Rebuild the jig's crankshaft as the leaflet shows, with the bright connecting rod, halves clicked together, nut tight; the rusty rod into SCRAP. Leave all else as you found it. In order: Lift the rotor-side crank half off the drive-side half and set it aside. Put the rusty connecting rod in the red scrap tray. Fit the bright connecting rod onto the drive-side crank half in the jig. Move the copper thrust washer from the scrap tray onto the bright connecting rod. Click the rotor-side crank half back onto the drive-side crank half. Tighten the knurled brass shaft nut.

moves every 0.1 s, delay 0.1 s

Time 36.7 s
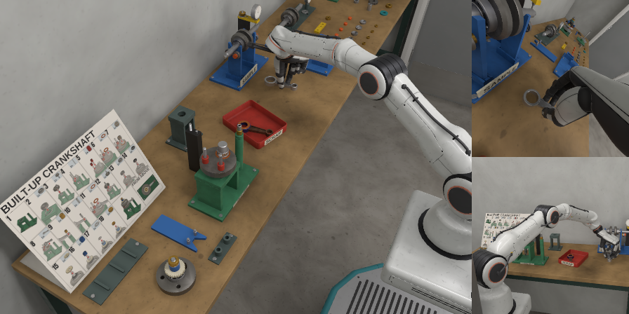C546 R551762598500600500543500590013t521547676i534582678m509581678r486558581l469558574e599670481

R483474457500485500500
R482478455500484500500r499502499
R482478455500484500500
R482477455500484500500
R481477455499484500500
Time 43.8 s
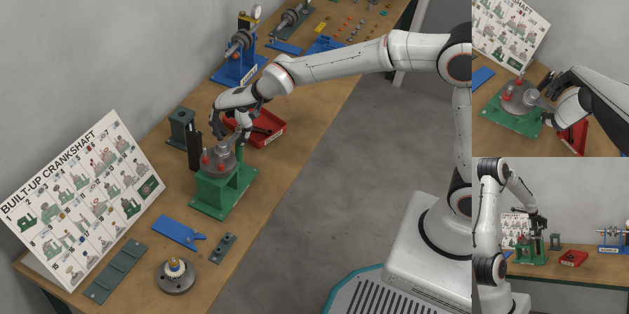C546 R501730487498600498415500553042t521535677i534598678m509598678r486556591l469555584e616621430

R500477498r500501502
R501472498r500501502
R501475498
R500482498
R500491498
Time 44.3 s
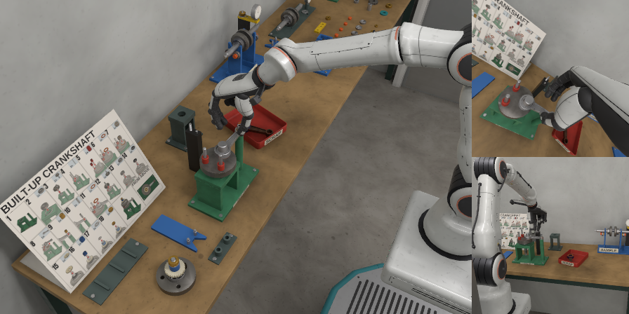C546 R501718487498600498415499553042t521535677i534598678m509598678r486557594l470555585e620620427

hold
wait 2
Rt500495501i499508501m499494497
Rt500480503i496524503m498476480
Rt500463501i495538501m498467457
Rt500457497i493539497m500472442
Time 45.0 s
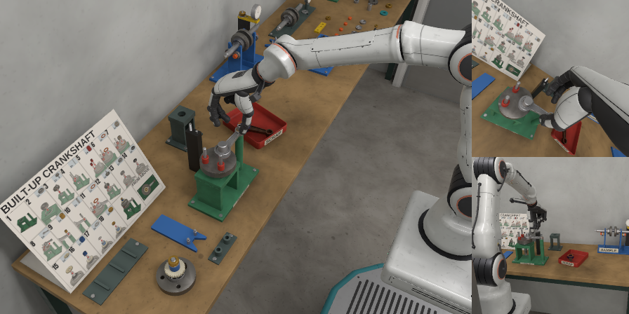C546 R501717487498600498415500553054t521523679i532614681m508582666r486557594l470555585e620620427

R500499499t501468496i492527495m501489455
Ri493513496m501499474
Rt500495499m501499488
Rm501499493
hold
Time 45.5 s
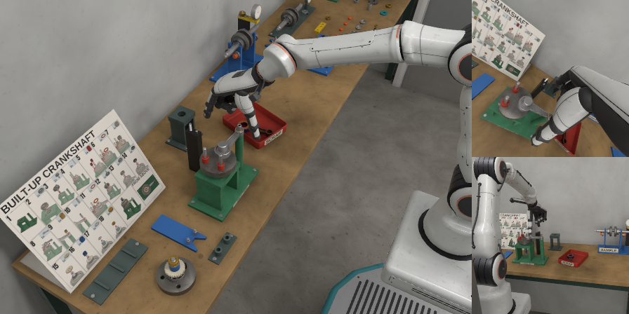C546 R501716487498600498415500553100t522484675i522648676m508562608r486557594l470555585e620620427

Rm500500499
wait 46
R501492499t500510501i500487502
R501484502t500515501i500482502
R503484509t500515501i500484501
R504493515t500512500i500488500
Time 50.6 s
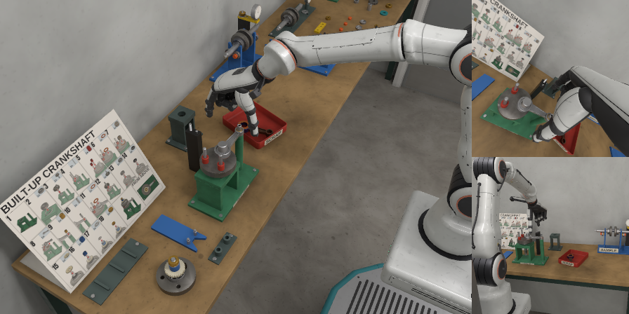C546 R501713488498600498415500553084t522494677i522637678m509562606r486557594l470555585e621619427

R504504520t500513500i500488500
R504513521501500500500t500513500i500487500
R505518521t500512500i500488499
R505518520501499501500t500510500i500488491
R505517520t500510495i500488484
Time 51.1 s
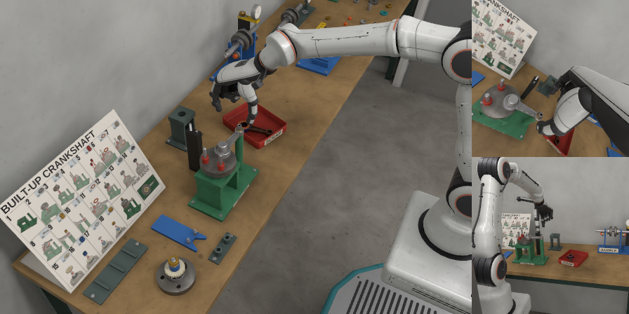C546 R503716499499600498415500553054t521513677i522616678m509562606r486557594l470555585e619621431

R505517520t500510489i502488481
R504517520t501509484i502490487
R504518520t500505489i502490494
R505518520502500500500t501504490i501496499
R505517520t501508493i500495500
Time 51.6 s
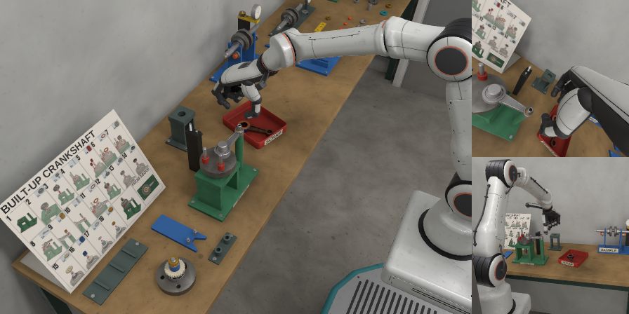C546 R505726510498600498415499552030t523529662i524597657m509562606r486557594l470555585e615624438

R505517520t502511494
R504517520501500501500t499500502i500497499
R504517520t500504499i501491496m500500497r500501497l501501497
R504517520t500498499i500499500m500500501r500500501l501500500
R505518521t502506497i500501501m500500501r500500501
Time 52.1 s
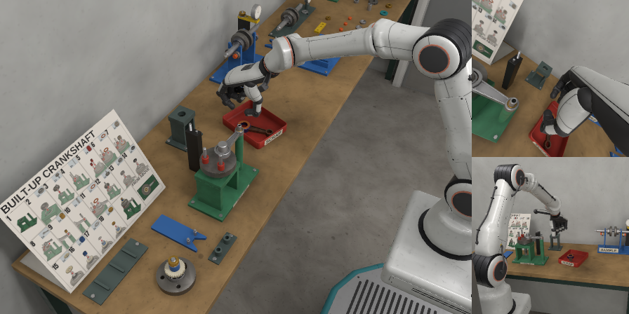C546 R508736522498600500414498552020t523535657i525591656m509562605r486557593l470556584e611628445

R505518520501500501500t501505497i500497499m500500499r500500499l500500499
R505517520t501504500i500502501m500501500r500500501l500500501
R504517520m500500501r500500501
R504517520501500500500i499504501m500500502r500500501l500500501
R505518520501499500500
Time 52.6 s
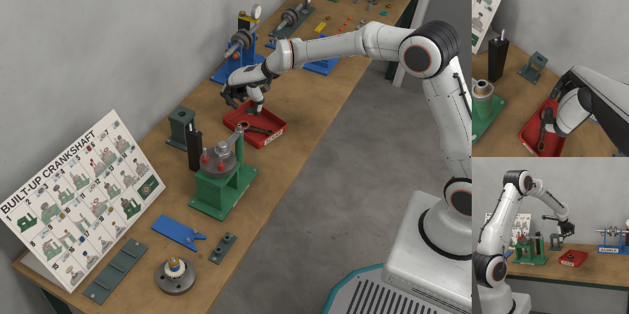C546 R510745534497600500414498552014t524541654i525591657m509562605r486557594l470555585e607634453

R504519519
R504521516
R503523512
R502524509502500501500
R502523505
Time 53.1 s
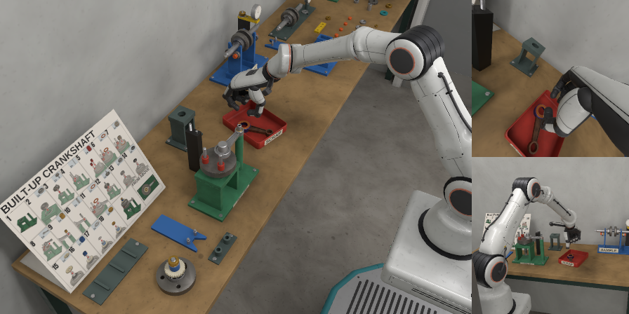C546 R512757544498600500414498551015t524541655i524593656m509562606r486557594l470556584e604642462

R501520501
R501511500
hold
hold
hold
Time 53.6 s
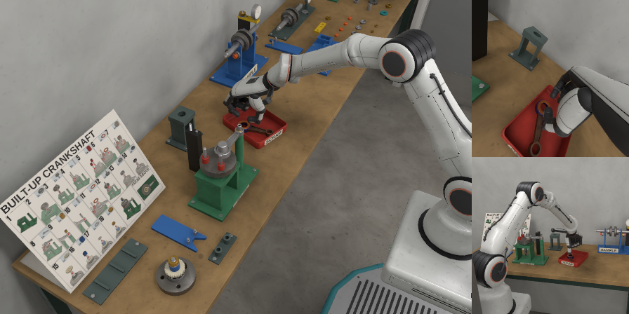C546 R512765546497600502414497550015t524541655i524593656m509562606r486557594l470556584e602645465

R501506498t500501500
R501512499500501500500i500499500
R501515499
R501513499500500500500
R501511498i500499500
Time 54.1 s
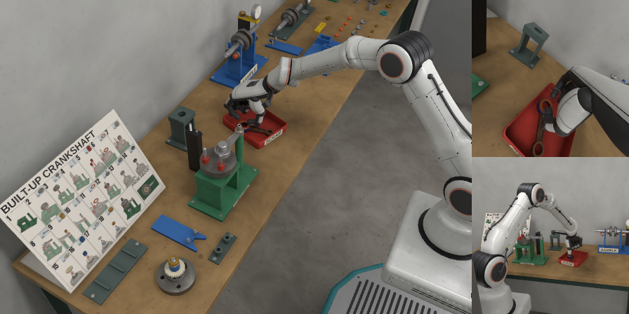C546 R513769546497600501414497551014t525542655i524592656m509562606r486557594l470556584e602647466

R501508499
hold
R501503498t500499500
hold
hold
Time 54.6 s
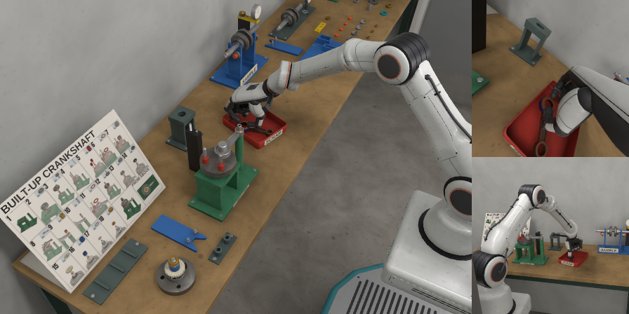C546 R513772546497600502414497551013t524542654i524592656m509562606r486557594l470556584e601649467

R501500498t500499501i500500501
R501497498t499495501i499503501
R501496498t499489503i499509501
Rt499492500
hold
Rt500500498i500501499
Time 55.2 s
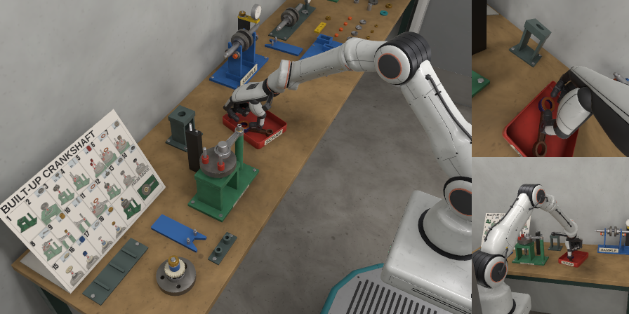C546 R513771546497600501414497551025t523534656i524599657m509562606r486557594l470556584e601648466

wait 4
R500501499
R501503499
R501503498
hold
hold
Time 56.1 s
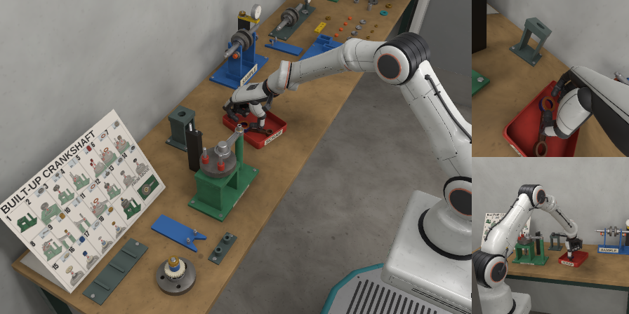C546 R513772546498600501414497551026t523533654i524600656m509562606r486557594l470556584e601649467

R500500499t500504500i500498500
Rt501507500i501495500
hold
Ri500495500
Rt500497500i499500500
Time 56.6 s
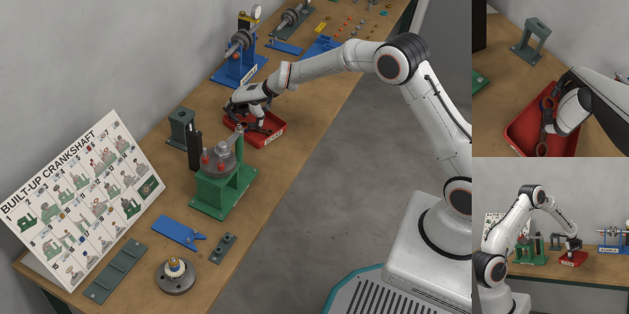C546 R513772546498600501414497551019t524539654i524596656m509562606r486557594l470556584e601649467

Rt500500499i500497499m500500498r500500499l501500499
Rt500504498i501494497m500499495r500500496l501500496
Rt501509498i502491497r500500496
Rm500500495r500500496l501501496
Ri501491497m500500495r500500496l501501496
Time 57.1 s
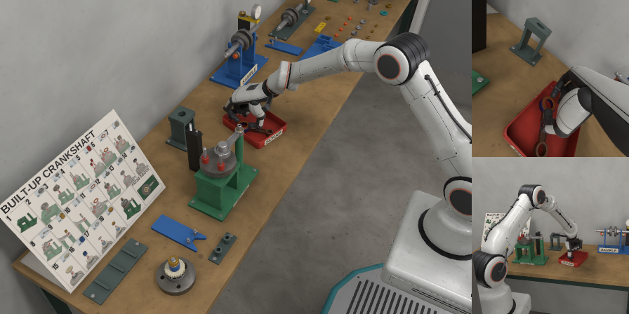C546 R513772546498600501414497551019t524538654i524595656m509561601r486557590l470556581e601649467

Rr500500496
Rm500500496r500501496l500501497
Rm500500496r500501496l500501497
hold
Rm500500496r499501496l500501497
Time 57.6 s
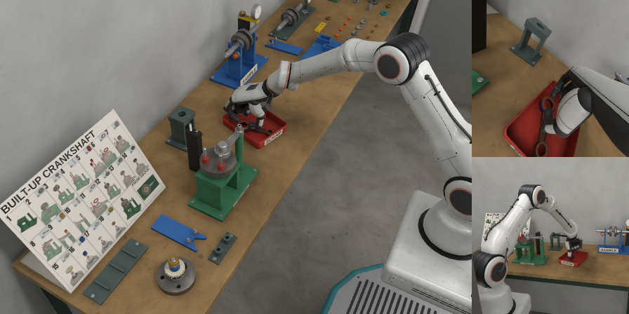C546 R513772546498600501414497551019t524538655i524595656m509561594r486558584l470558576e601649467

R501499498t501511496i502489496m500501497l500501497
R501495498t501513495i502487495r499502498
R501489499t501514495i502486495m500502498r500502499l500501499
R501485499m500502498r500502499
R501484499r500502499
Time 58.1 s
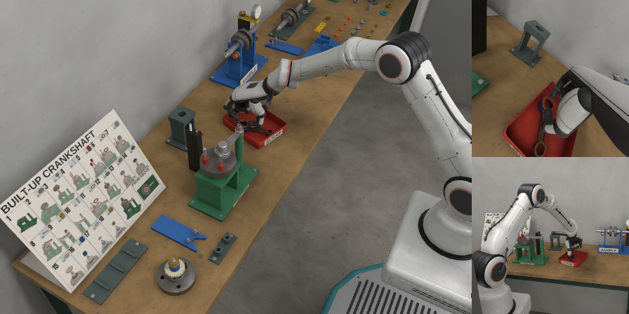C546 R513769546497600501414497551019t524538655i524595657m509563590r486560580l469559573e601648466

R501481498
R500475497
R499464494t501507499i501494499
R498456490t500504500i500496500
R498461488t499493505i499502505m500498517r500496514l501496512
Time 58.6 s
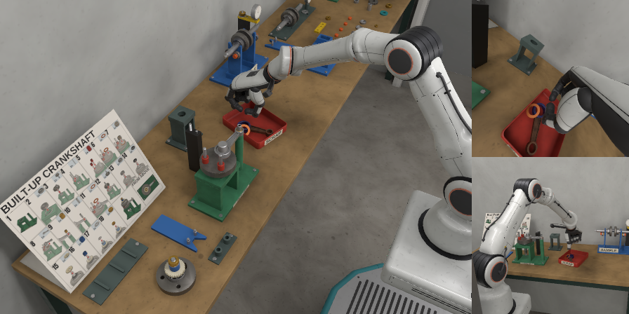C546 R512755545497600502414497551000t526553650i527580652m509564589r486561580l469560572e604642462

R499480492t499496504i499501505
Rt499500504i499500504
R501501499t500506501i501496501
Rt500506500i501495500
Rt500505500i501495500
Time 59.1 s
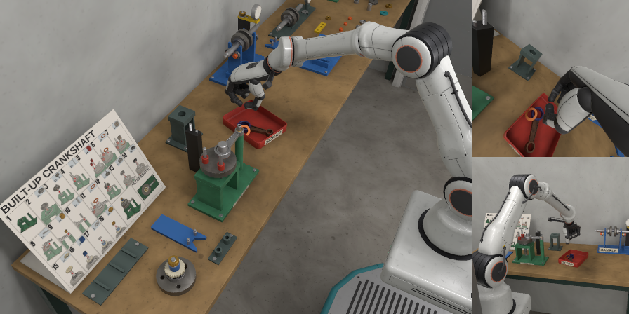C546 R512748542497600502414497551000t525553655i526579657m509562605r486557594l470555584e607638458

Rt509507501i499503502m500500503
Rt537521500i496543515m498503527r500496511l501499504
Rt558541487i501591506m495551568r497522558l498504531
Rt556559469i505605486m494627555r490589575l487542561
Rt527566454i511575473m499650506r490637539l473603543
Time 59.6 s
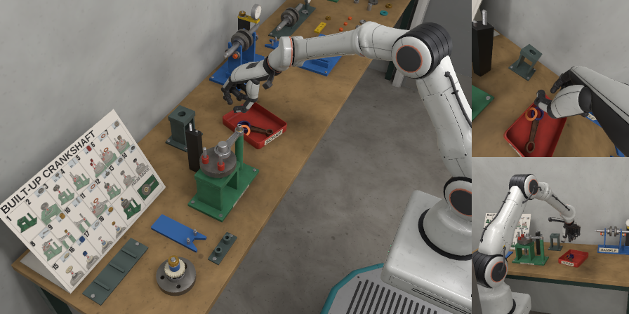C546 R512748542497600501414497551008t573583652i524642672m506583659r485560632l468554604e607638458

Rt493555459i511534479r492627486l476609508
Rt494528474i507511491m503532481l483571480
Rt494508494i501495506m501503497r500519485l498523484
Rt501484510i490459528m499467522r501484512l501499500
Rt488464520i487414537m499394520r504421530l504467518
